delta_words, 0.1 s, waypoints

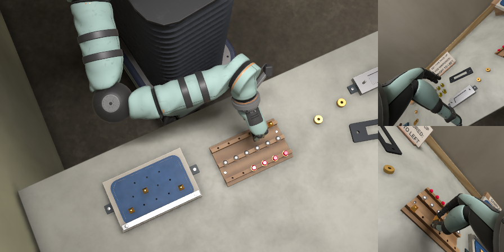R 161 1211 295, -1 100 0, 40 0 -92, 2, tips 13 28 104, 13 49 105, 6 37 58. L 425 971 523, 0 100 0, -54 0 84, 81, tips 13 10 103, 18 -89 104, 3 -90 105. Base. Camera 1265, 0 97 25, 100 0 0

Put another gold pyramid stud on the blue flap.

R left 23 up 5 near 12 tipaway 0 close 1t501510497i501489497m500500498 L left 1 near 1 tipaway 0 B500500500
